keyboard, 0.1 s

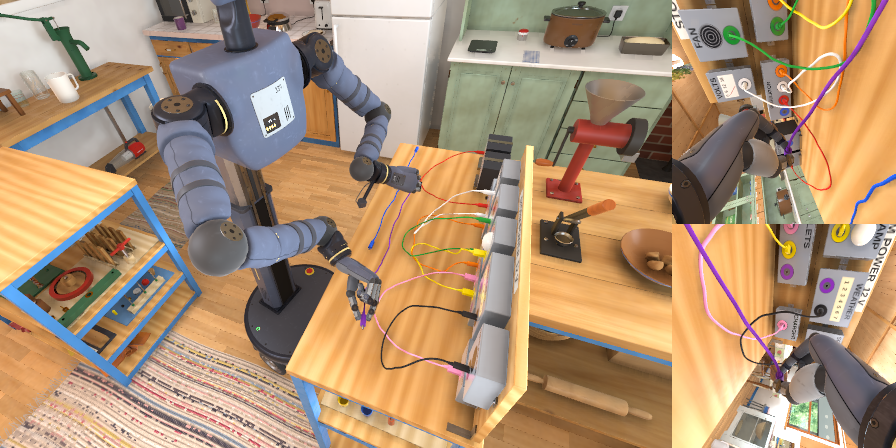R 15 715 419, -8 57 -82, 99 -3 -11, 2, tips 14 35 124, 16 58 126, 7 45 64, -10 43 56, -22 41 51. L 209 721 896, 48 57 66, -82 3 57, 0, tips 14 -37 125, 16 -59 126, 7 -45 63, -10 -43 56, -22 -42 51. Base. Camera 1691, -5 70 71, 100 7 0

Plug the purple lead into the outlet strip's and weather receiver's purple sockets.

R> d3 r5 s7 q3 x2 thumb 0 2 0 index 1 -2 0 middle 0 0 -1 L> a2 r6 s21 e3 thumb 0 2 0 index 0 -2 0
